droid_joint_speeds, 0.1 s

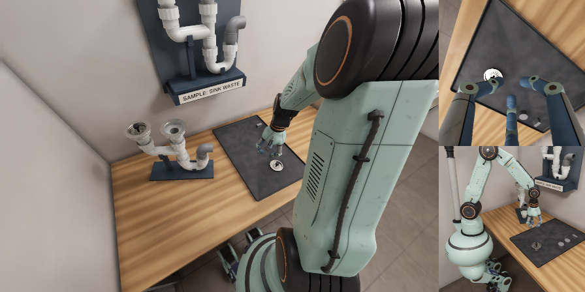R joints 34 14 120 9 40 -43, 316 -223 145, -1 1 -100, 100 5 -1, 33, tips 0 -24 147, 21 12 146, -22 12 147. Torso joints 246. Base. Camera 42 175 708, 56 -30 -78, -47 -88 0

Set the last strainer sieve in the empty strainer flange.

[0.40, 0.40, -0.02, 0.17, -0.36, -0.61, 0.77, 0.000, 0.000, 0.000, 0.000, 0.000, 0.000, 0.000, 0.000, 0.000, 0.000, 0.000, 0.000, 0.00]
